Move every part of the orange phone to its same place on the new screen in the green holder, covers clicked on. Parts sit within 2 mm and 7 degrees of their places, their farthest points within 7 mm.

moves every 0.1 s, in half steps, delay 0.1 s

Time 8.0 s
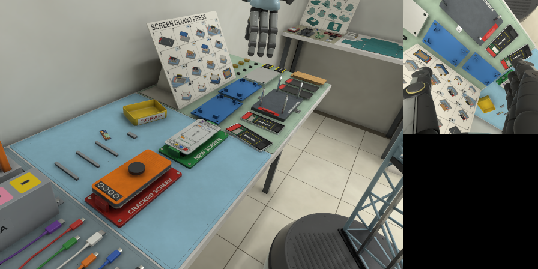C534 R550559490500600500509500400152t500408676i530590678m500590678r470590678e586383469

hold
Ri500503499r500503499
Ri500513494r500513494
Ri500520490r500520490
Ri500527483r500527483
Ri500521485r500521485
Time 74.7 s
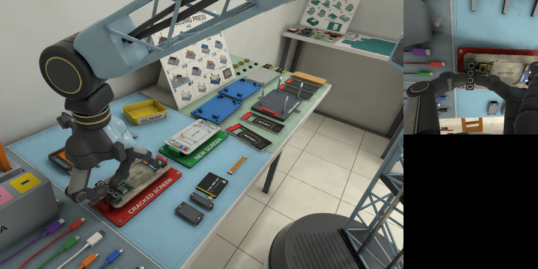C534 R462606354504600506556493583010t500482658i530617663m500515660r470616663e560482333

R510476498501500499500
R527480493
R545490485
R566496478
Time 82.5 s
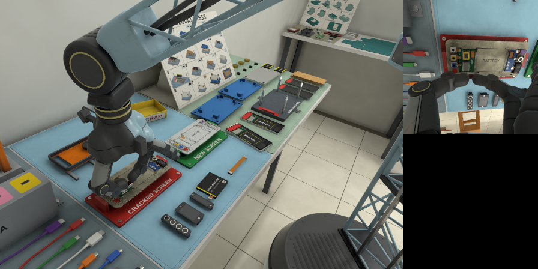C534 R475605362505600508556490582005t500484658i530619661m500513661r470619662e564473330

R537524548e499492504
R514518517
R500512500
R499508499
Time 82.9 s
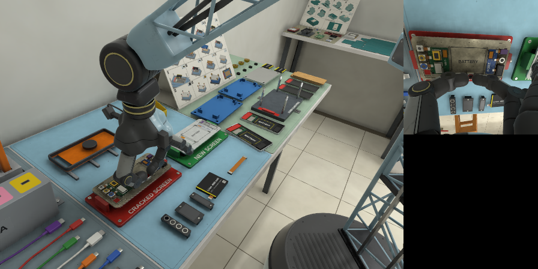C534 R480609368505600508556491582005t500484658i530619661m500513661r470619662e564473330

hold
hold
hold
hold
Rm500499500
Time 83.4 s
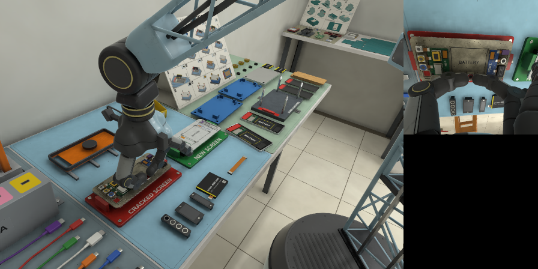C534 R480609368505600508556490582005t500484658i530619661m500513660r470619662e564473330

Rt500499500m500501500
hold
Rt500498500m500502500
Rt500498500m500502500
hold
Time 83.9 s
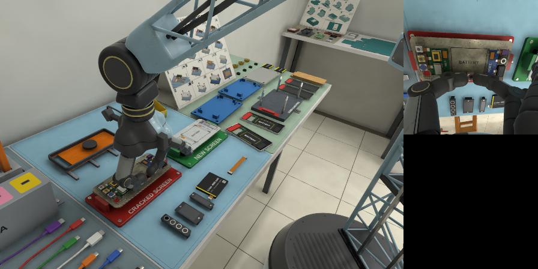C534 R480609368505600508556490582009t500483658i530619661m500515660r470619662e564473330

Ri500502498m500501500r500502498
Ri500504497r500504497
Ri500504497r500504496
Ri500503497r500503497
Rr500502498
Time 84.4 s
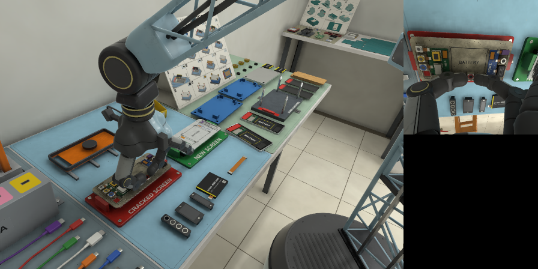C534 R480609368505600508556490582010t500482658i530623658m500515661r470622659e564473330

hold
Ri500501499
R500492500
R496482496t500501500i500501500
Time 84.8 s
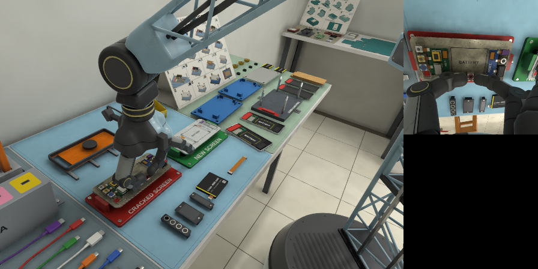C534 R480609368505600508556490582010t500482658i530624657m500515661r470624657e564473330

R468474472
R441476446501500499500
R425498430
R430520435501500499500
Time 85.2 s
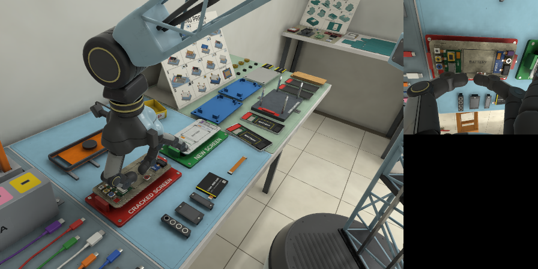C534 R472604361506599509556489582009t500483658i530625657m500515661r470624657e563478331

R456520460
R483510486
hold
hold
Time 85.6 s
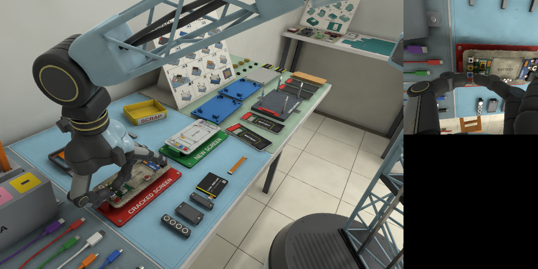C534 R464608354506599510556488582009t500483658i530625657m500515661r470624657e560484332

R500504500
R500508500
R500508503
R499506501
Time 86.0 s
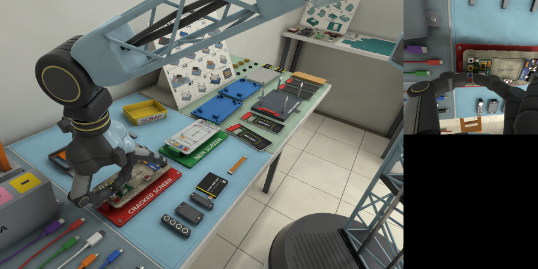C534 R464609354506599509556489582009t500483658i530625657m500515661r470624657e560485332

Re503510494
hold
hold
R501500501
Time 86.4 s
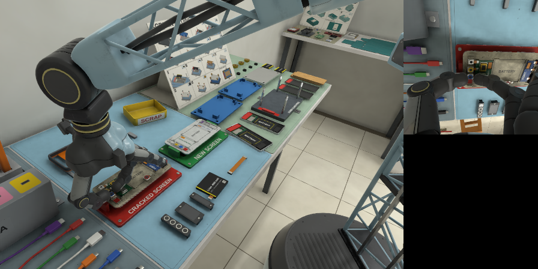C534 R464609354506599509556489582009t500483658i530625657m500515661r470624657e560486331

Rt500501500m500498500
Rt500505500m500494500
hold
Rt500501500m500494500
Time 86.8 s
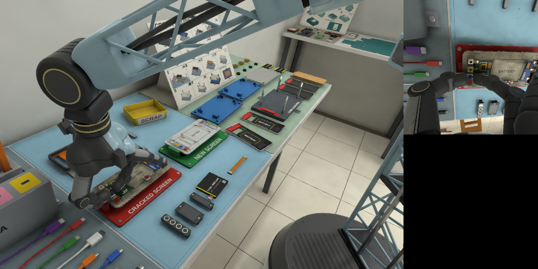C534 R464609354506599509556489582005t500485658i530625657m500512661r470624657e560486331

Rm500498498r500499501
Ri500498502r500498502
Rr500497503
Rt500501499i500498502r500496503
